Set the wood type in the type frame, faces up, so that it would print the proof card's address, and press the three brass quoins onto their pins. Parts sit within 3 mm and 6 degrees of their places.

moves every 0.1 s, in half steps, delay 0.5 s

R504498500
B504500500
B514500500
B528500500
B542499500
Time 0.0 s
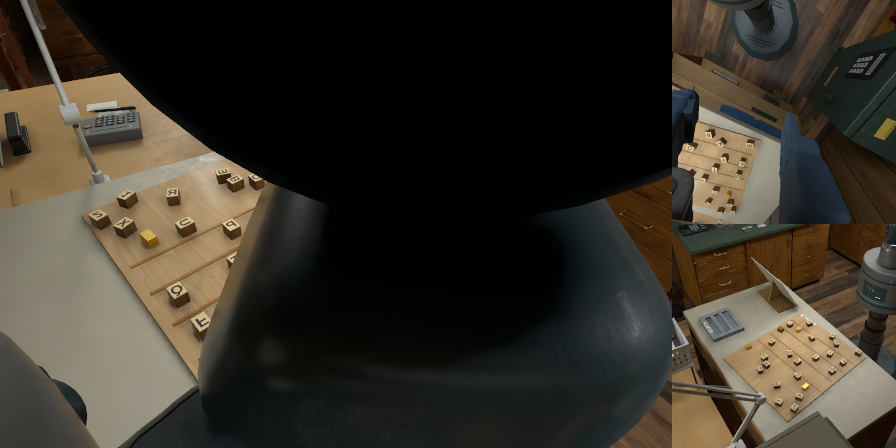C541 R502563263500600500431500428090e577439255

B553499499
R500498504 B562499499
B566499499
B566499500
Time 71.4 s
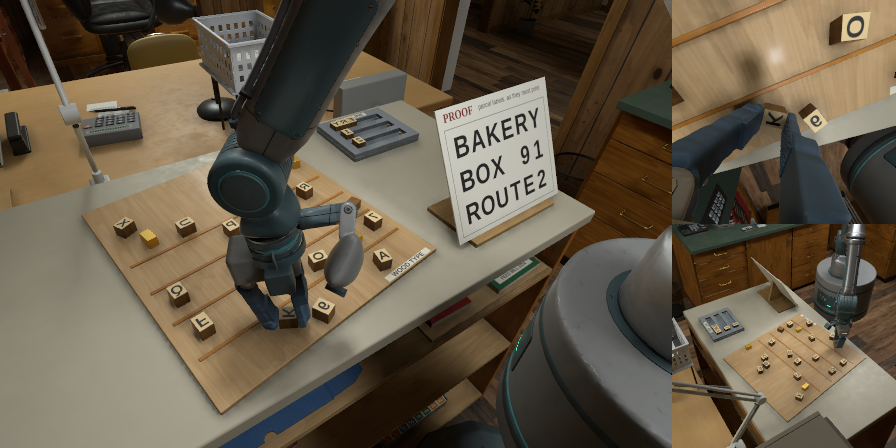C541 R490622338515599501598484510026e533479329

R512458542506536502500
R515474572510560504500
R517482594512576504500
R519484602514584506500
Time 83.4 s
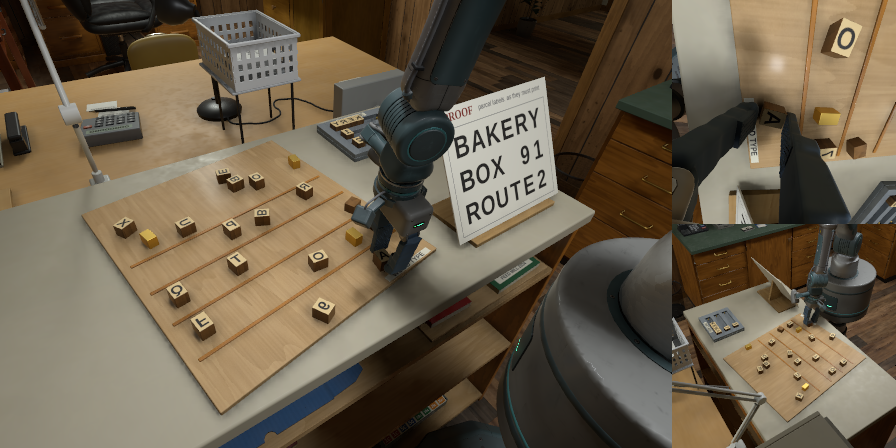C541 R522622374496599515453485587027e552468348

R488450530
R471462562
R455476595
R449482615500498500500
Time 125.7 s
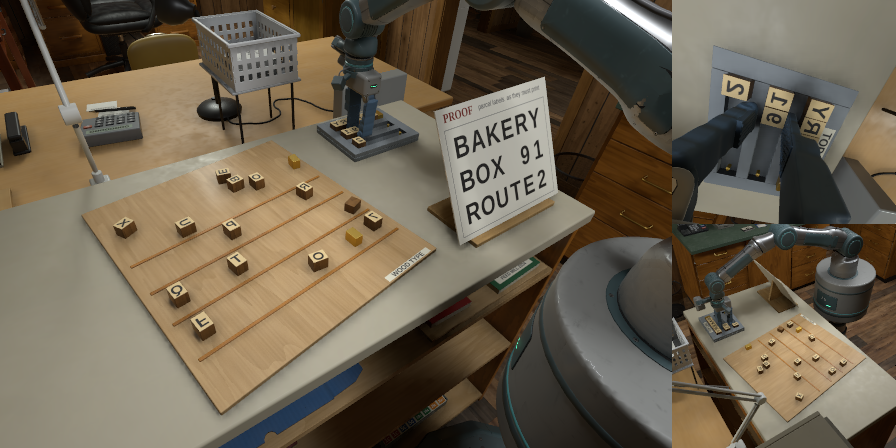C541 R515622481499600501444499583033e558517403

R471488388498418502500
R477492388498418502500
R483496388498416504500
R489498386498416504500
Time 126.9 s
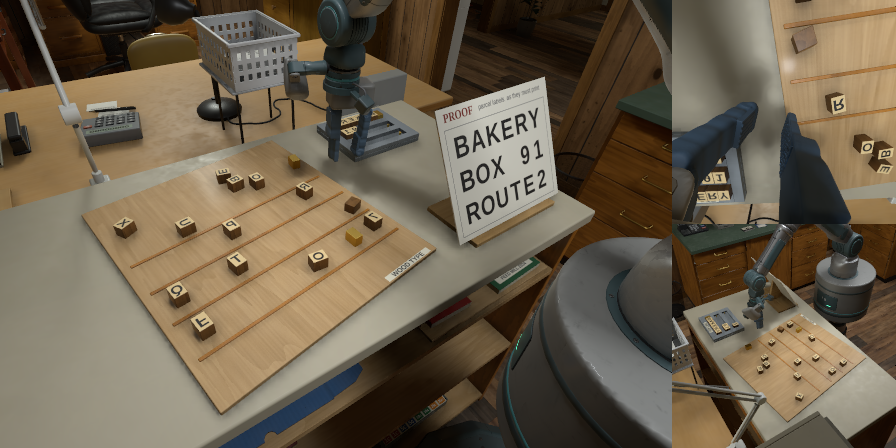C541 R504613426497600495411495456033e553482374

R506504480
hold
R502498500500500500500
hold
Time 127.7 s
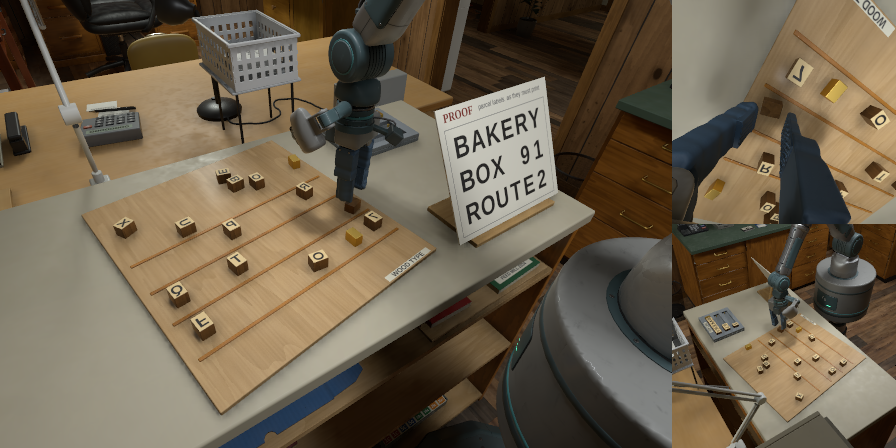C541 R508617404496600493448492415033e553477367

R502498502
hold
hold
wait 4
R502508496500502500500
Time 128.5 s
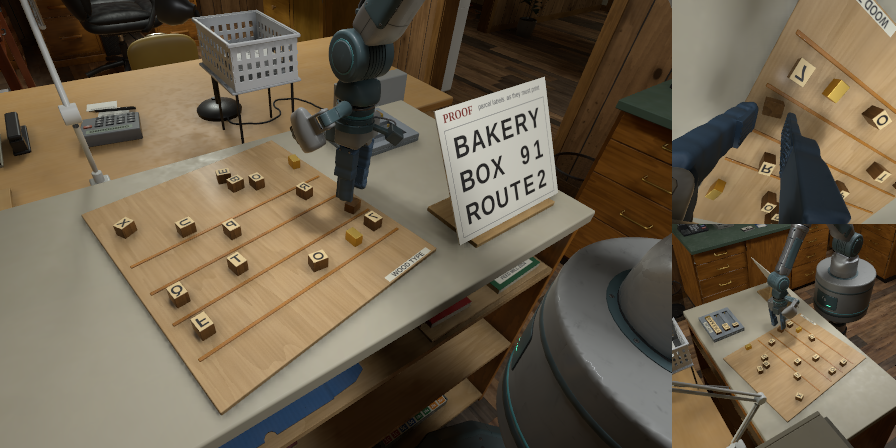C541 R508617404496600493448492415033e553477367

R502520494500504500500
R502528496
R502524500
R504516502
R504510502
hold
R502500500
hold
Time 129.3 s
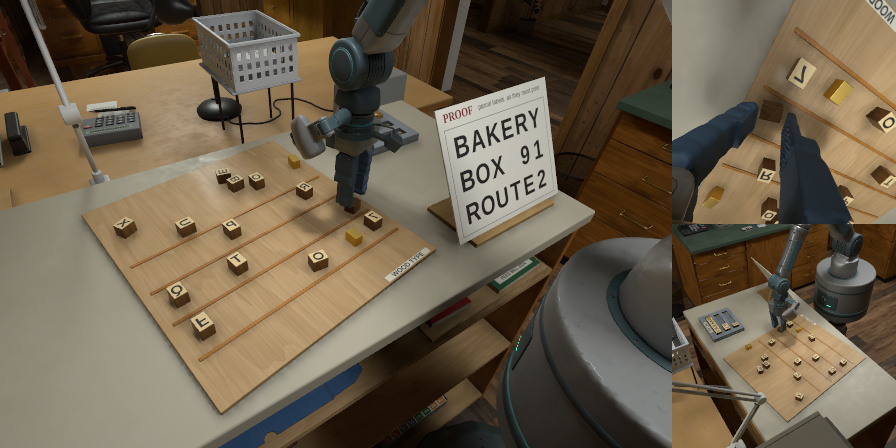C541 R508622404496600493447492416033e551480369

hold
R500498498500500502485
hold
R502498498500500500500
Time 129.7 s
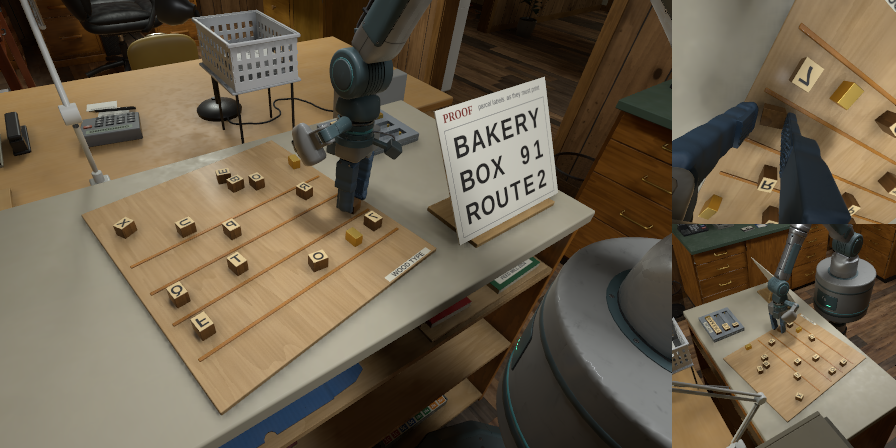C541 R508624404496600493447492416033e551481370

hold
hold
hold
R502484500
R502460500
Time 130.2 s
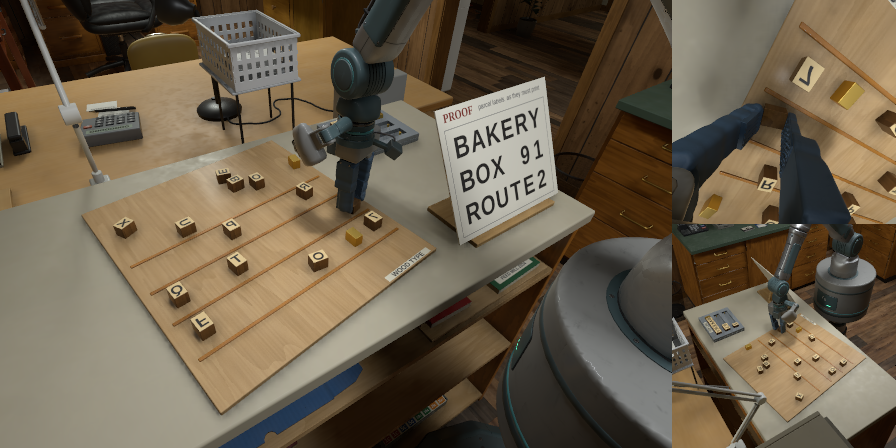C541 R508624404495600493447491416027e551481370

R498446516500512500500
R491450546500534498500
R487464582500556496500
R487476608502572496500
R493482620504582496500
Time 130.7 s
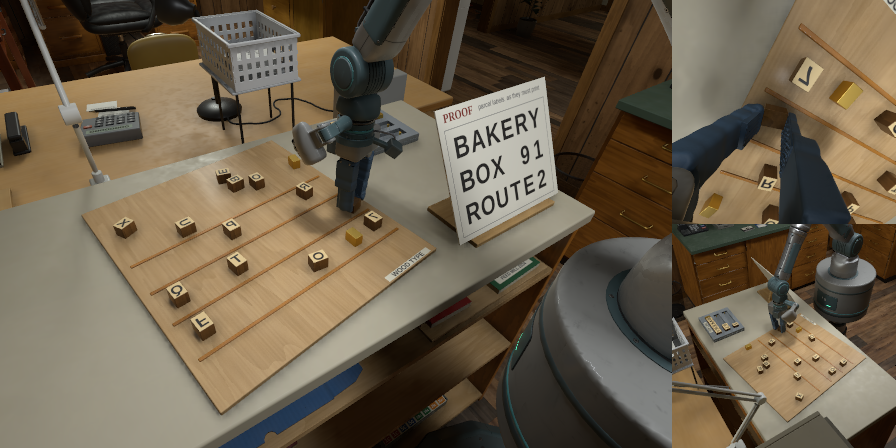C541 R508621404495600493447491416026e552479369

R499486622504586498500
R505490620504584498500
R511494620504584500500
R517496618504584500500
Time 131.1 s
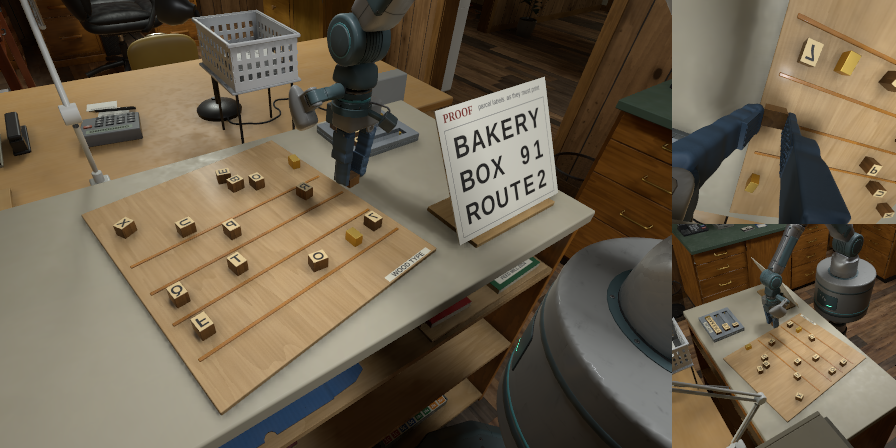C541 R506613419495600494421493439026e555480372

R523498618504586500500
R529500616504586502500
R537502614504584502500
R541504608504580504500
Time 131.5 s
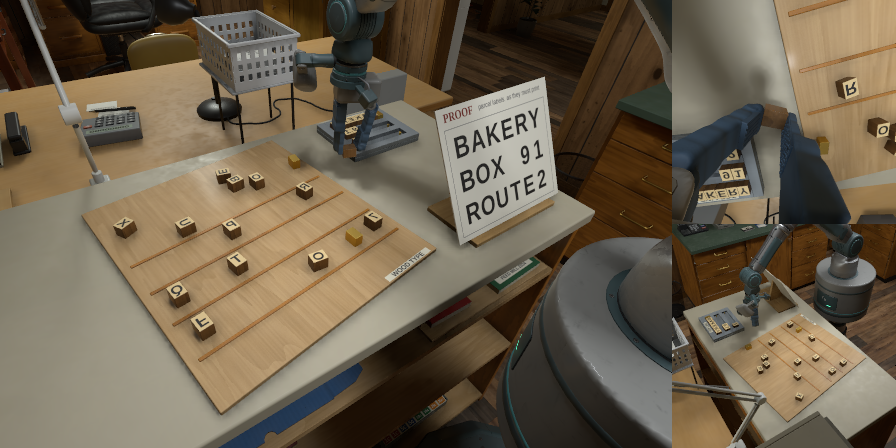C541 R507611444495600498400495494026e556488383

R541506596504572504500
R535512574504558502500
R523520546504538500500
R512520520504518500500
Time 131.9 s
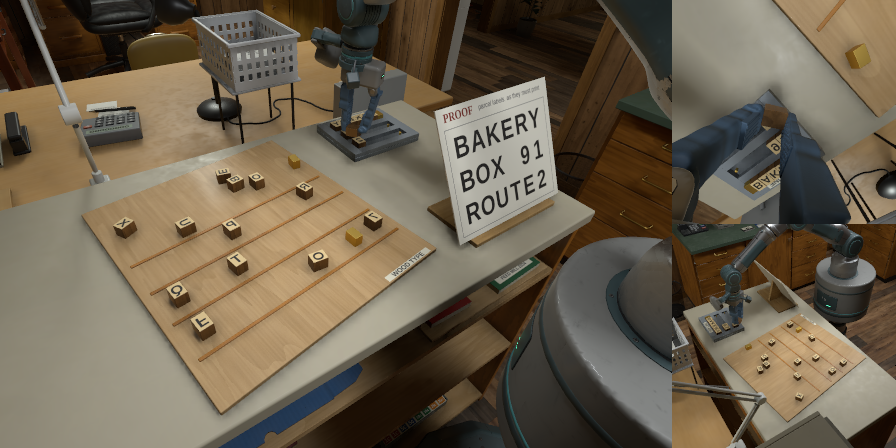C541 R513612467495600503414494551026e559499394

R504510504502506500500
hold
hold
hold
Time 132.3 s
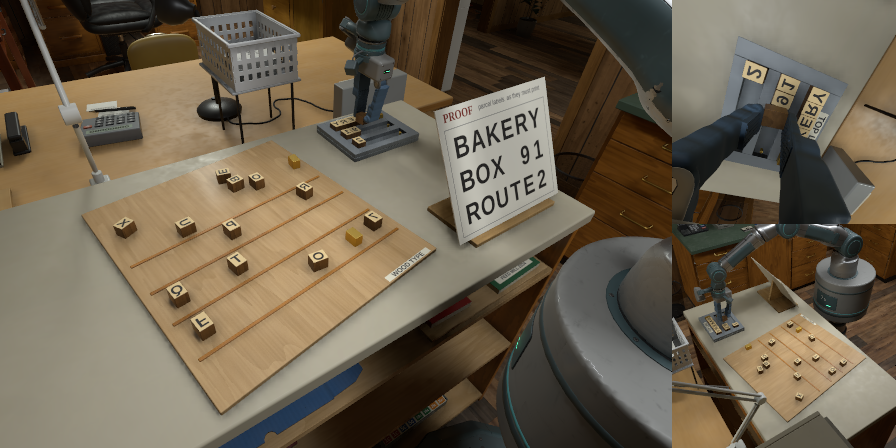C541 R520615484495600506442492581026e562509401

hold
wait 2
R500496496
hold
hold
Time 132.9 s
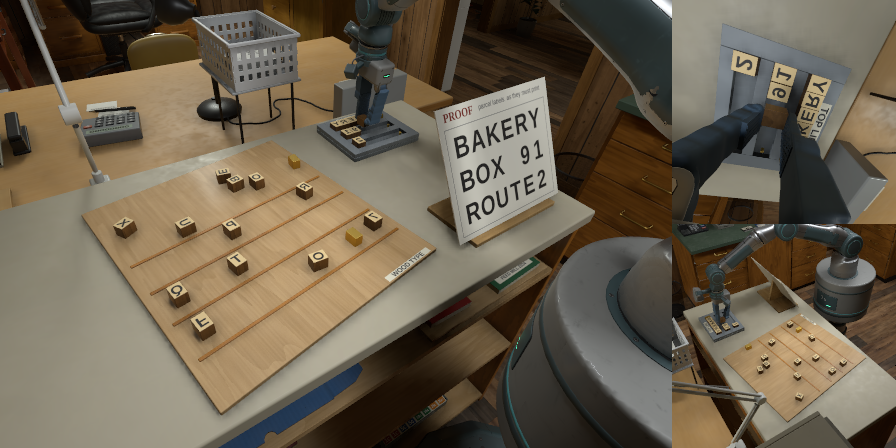C541 R520616484495600507445492583026e562511402

R500498496
hold
hold
R500496496
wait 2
R500506496502500500500
R500516496
R500522496
R500520498
R498518496
R498514494
R496508494
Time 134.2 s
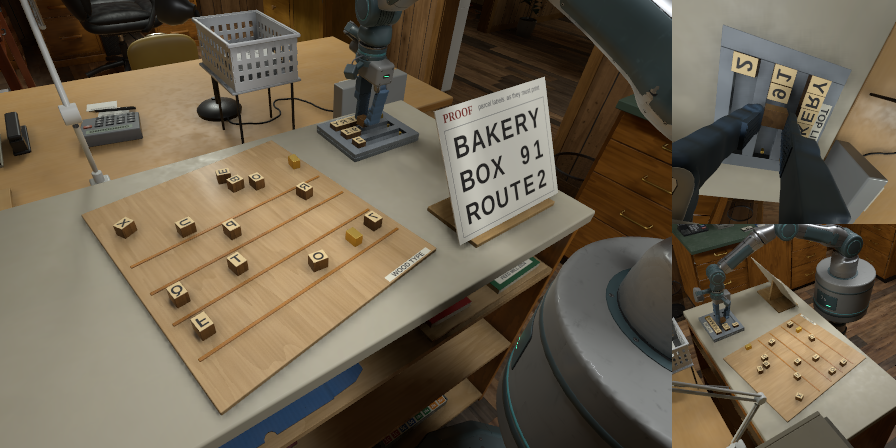C541 R520618484495600507445491583026e562511402

R496500494
R496498496
hold
R498498498500500502500
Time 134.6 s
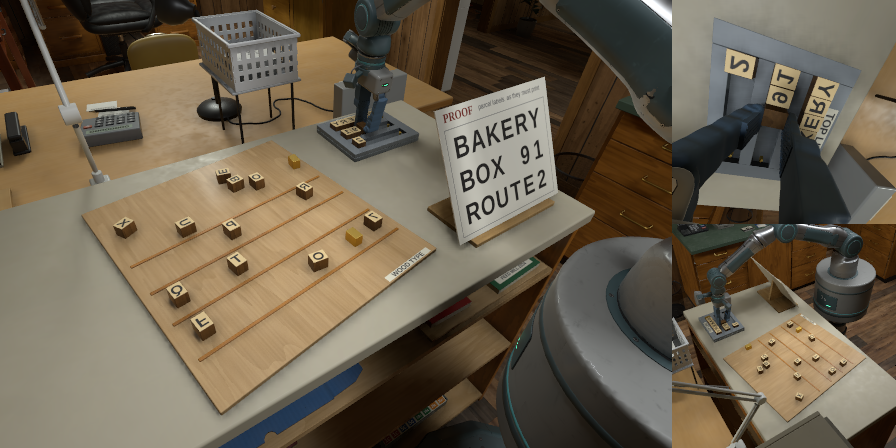C541 R520622484495600507445491583026e561513403

hold
R500498496
hold
hold
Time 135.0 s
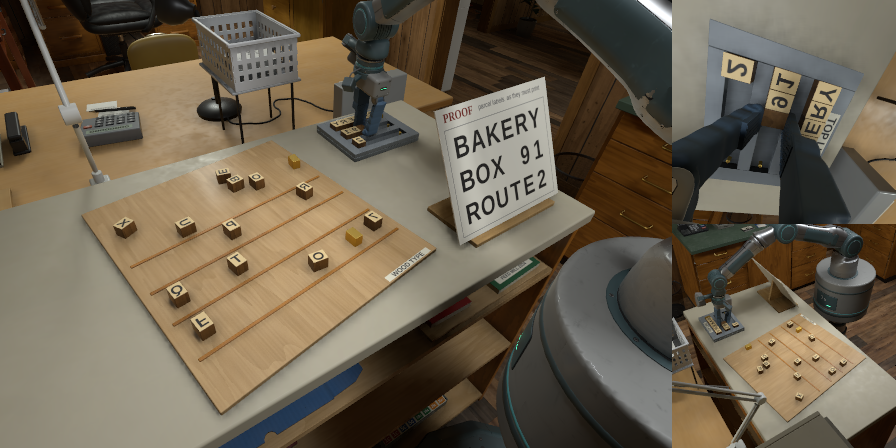C541 R519623484495600508445491583026e561514403

R500498496500500500510
R500498496500500500507
hold
hold
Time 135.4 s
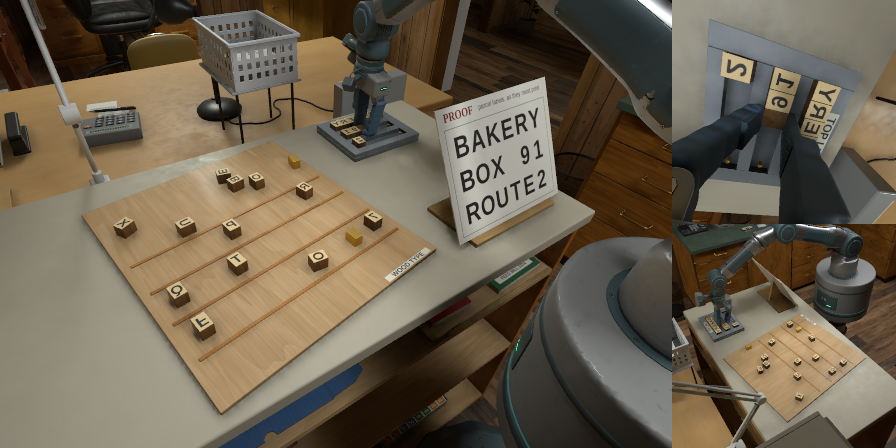C541 R519623484495600508445491583026e561513403

R500486498
R500464498
R490450490502488500500
R476458474502464498500
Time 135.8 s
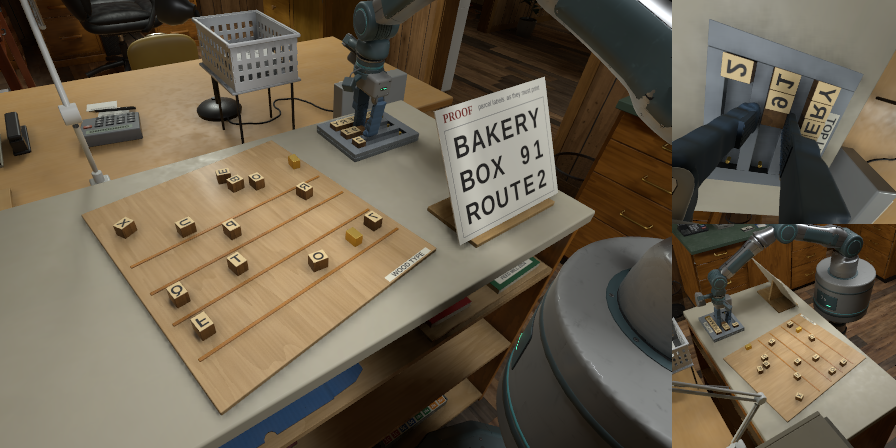C541 R519623484495600508445491583034e561513403

R456474458504440496500
R447484447506424494500
R441486443508416496500
R441488441508412496500
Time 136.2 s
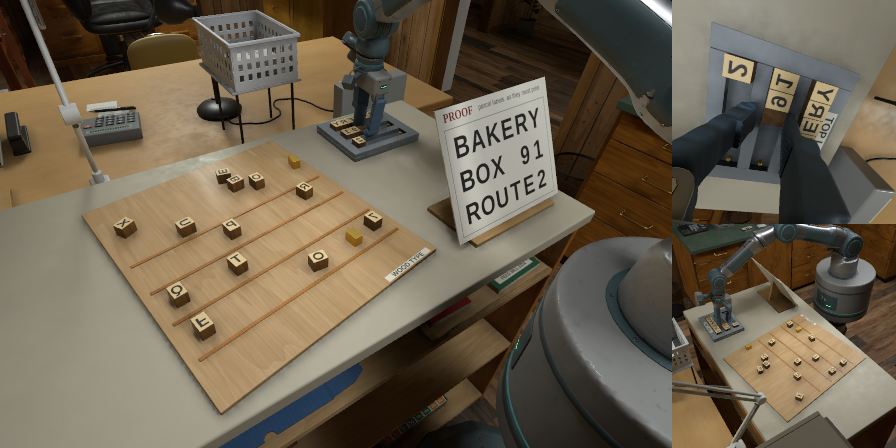C541 R519619484495600508444490582034e561510401

R441490441508412494500
R439490441508412494500
R439492441508414494500
R439492441508414494500
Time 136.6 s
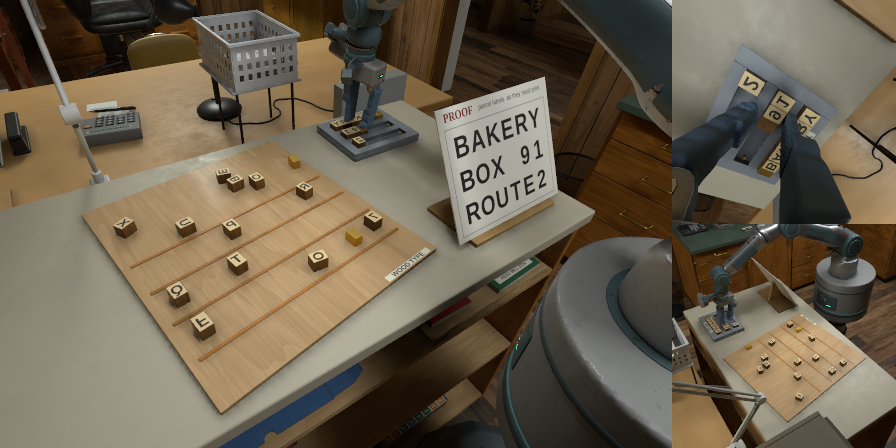C541 R510614476494599509414490551034e557504396

R441494441508412494500
R441496441508412494500
R441494443508414494500
R441494443510414494500
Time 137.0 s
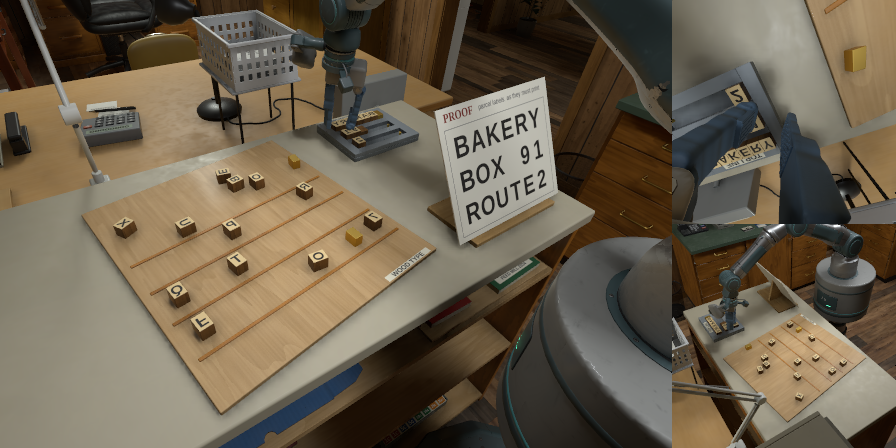C541 R498613465492599510401493491034e551500389

R441496443510412494500
R441496443510412494500
R441496443510414494500
R441496443512414492500
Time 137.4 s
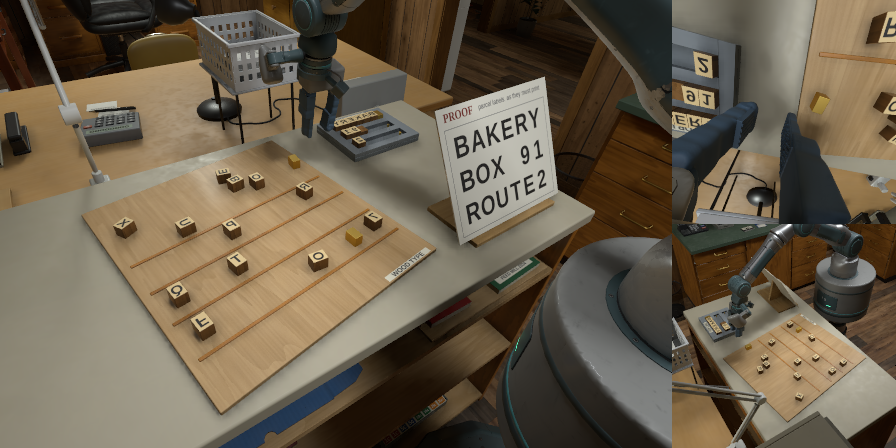C541 R485612453491599511424500435034e545499383

R441498443512414492500
R441498443512414492500
R441498443512414492500
R441498443512414492500
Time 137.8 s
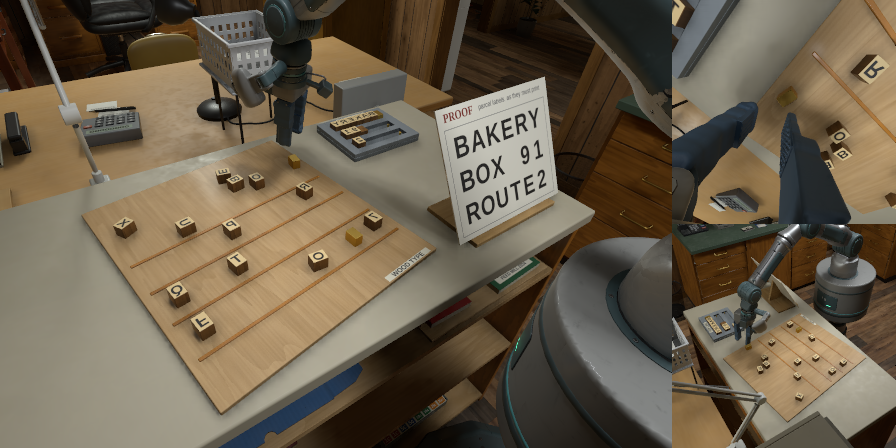C541 R473612442489599511476508403034e540498377

R441500443512414492500
R441500443514412492500
R441498443514412492500
R441500443514414492500
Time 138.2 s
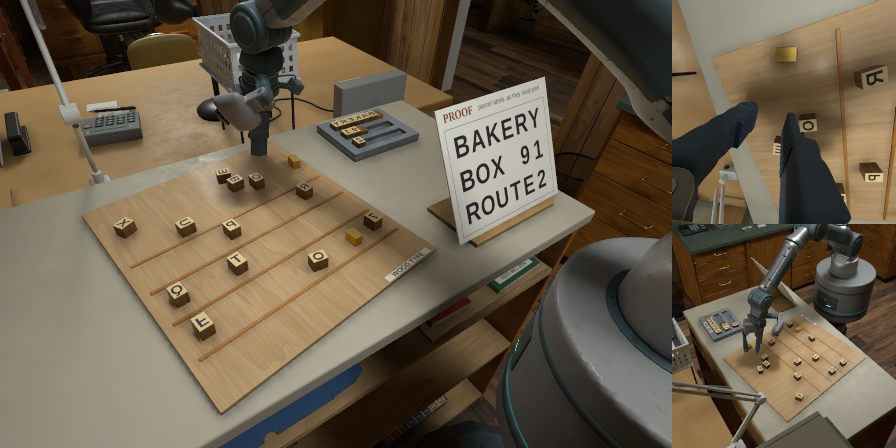C541 R460612431487598512536516408034e533500371

R443502443514414492500
R441502443516414492500
R441500443516414492500
R441502443516414492500
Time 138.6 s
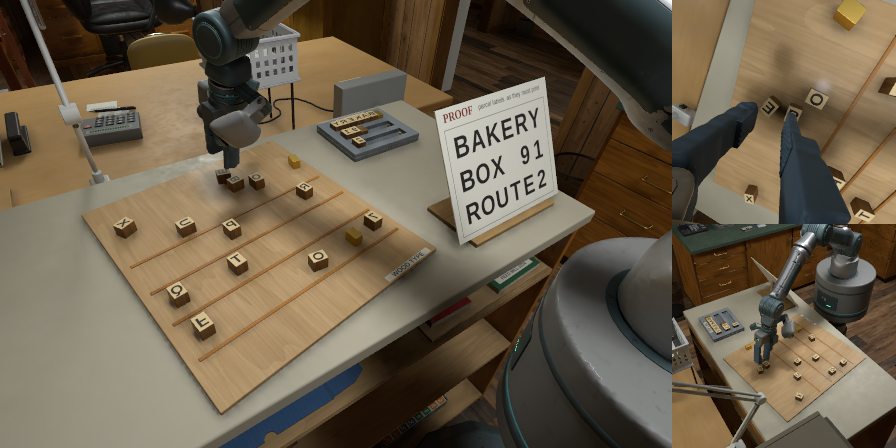C541 R447612420486598513583519447034e527503365

R441504443516414492500
R441506443518414490500
R443506447518420490500
R449506451516428492500
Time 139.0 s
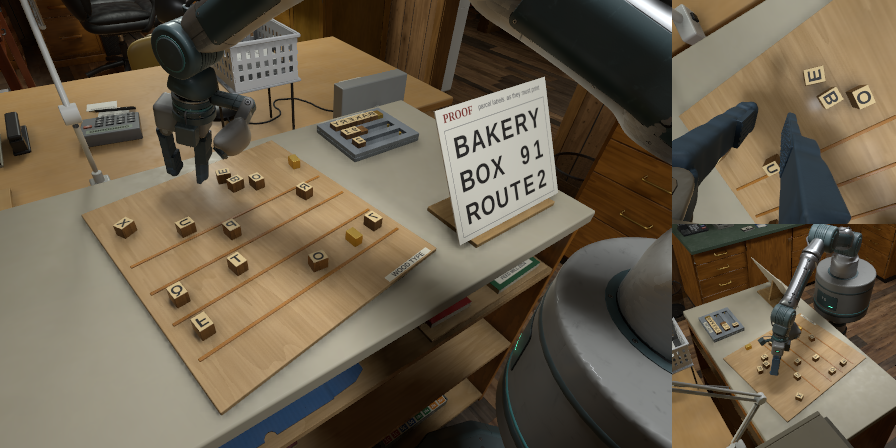C541 R435613409484598514599515506034e521508359

R460506460512440494500
R470506470508454496500
R482504482506470498500
R494500492
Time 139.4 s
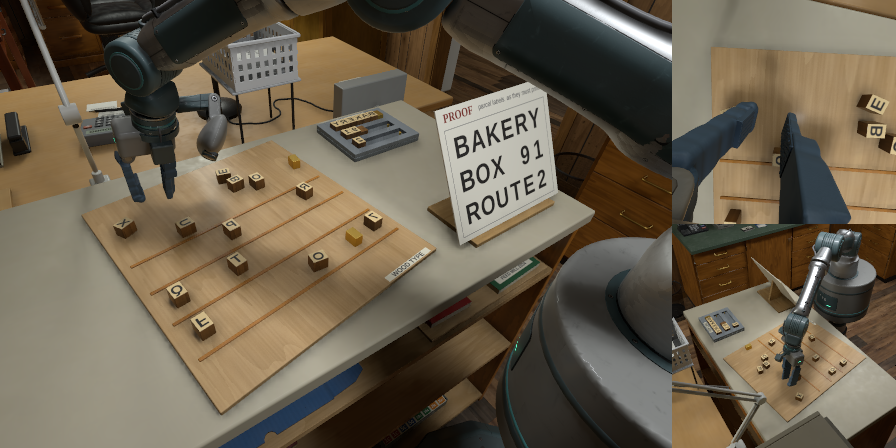C541 R422615397482597515578504563034e515516353

hold
R504496500
hold
hold
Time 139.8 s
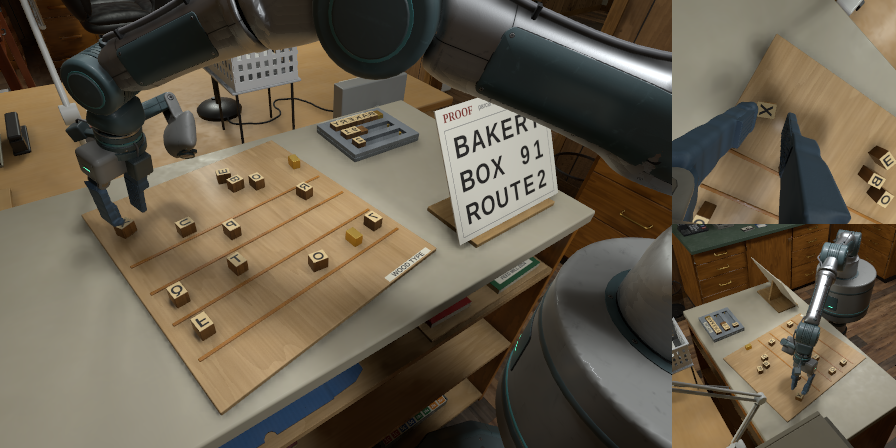C541 R414617390481597515548496588034e512523350

hold
hold
hold
R506496502
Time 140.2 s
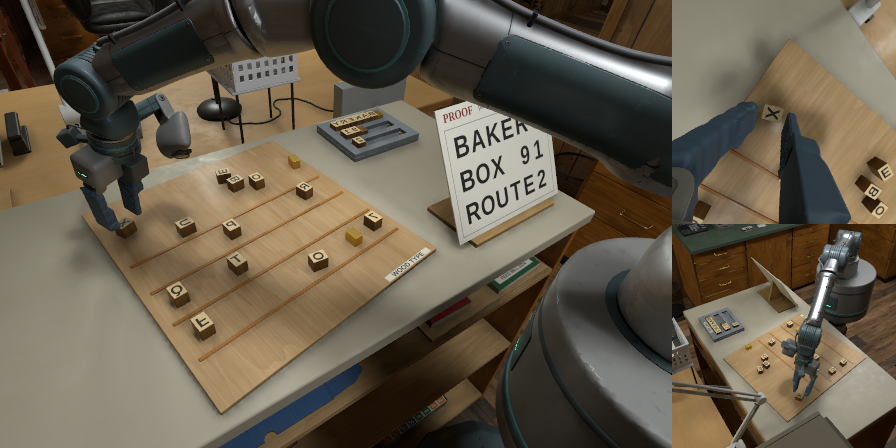C541 R413617389481597515545495589034e511523349

R508496504
hold
hold
hold
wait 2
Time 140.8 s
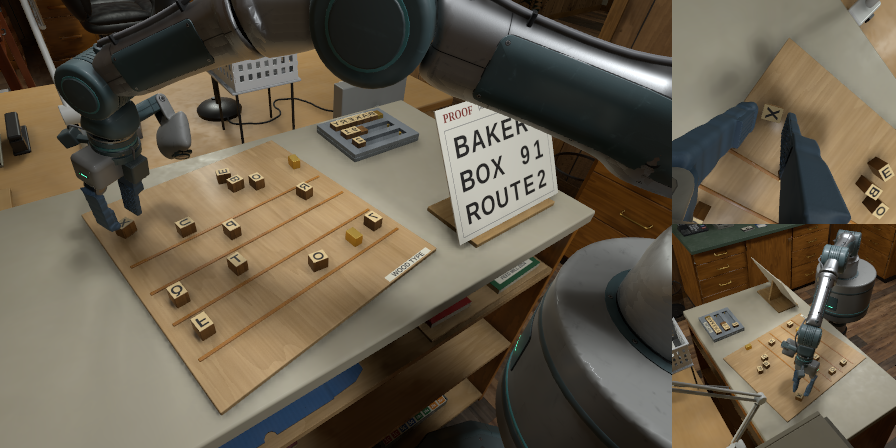C541 R413617390481597515545495589034e512522350

hold
R502508500
R502520500
R502526498500502500500
R502524496
R502516496
R502510498
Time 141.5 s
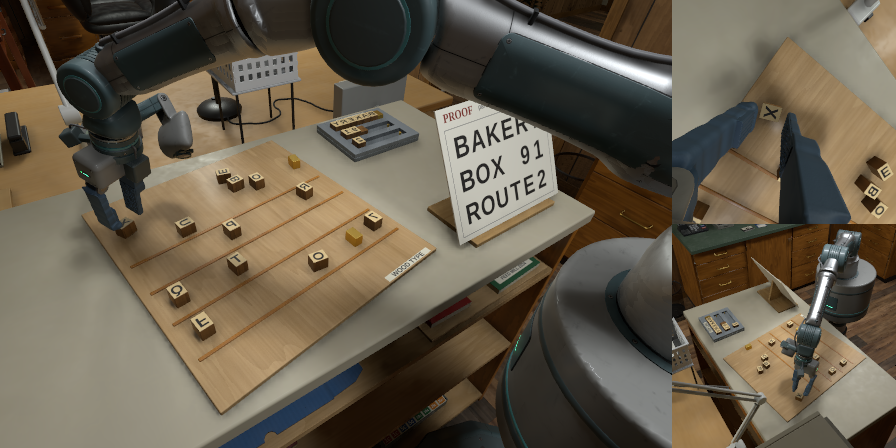C541 R413617390481597515545495589034e512523350

hold
hold
hold
R504496498500500500485
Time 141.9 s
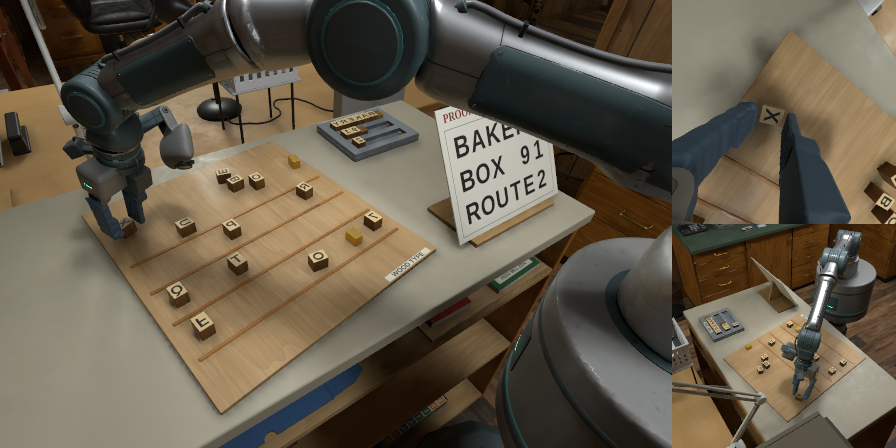C541 R413623389481597516546495589034e511526350

hold
hold
hold
R504494500
R504472500
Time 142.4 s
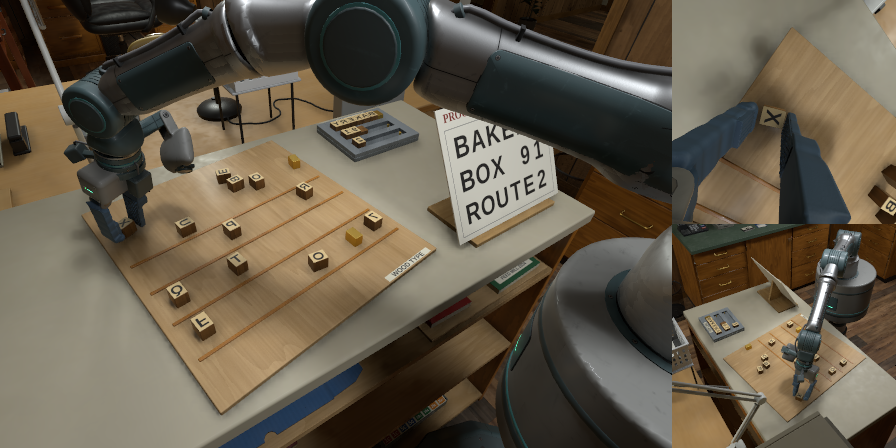C541 R413624389481597516546495589034e510527350

R506450502498504502490
R522448516494522504500
R540464530488544506500
R555478547484564510500
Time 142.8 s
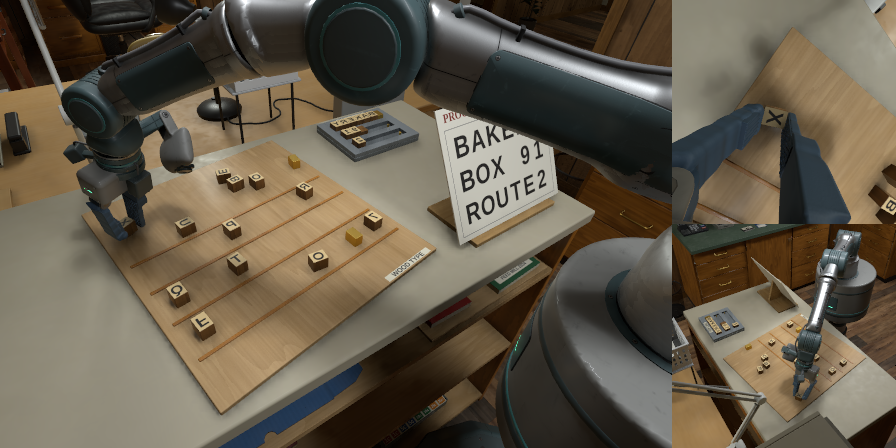C541 R413623389481597516546495589026e510527350

R563482553480574512500
R567486557480580512500
R567488555478580510500
R565490555478580508500
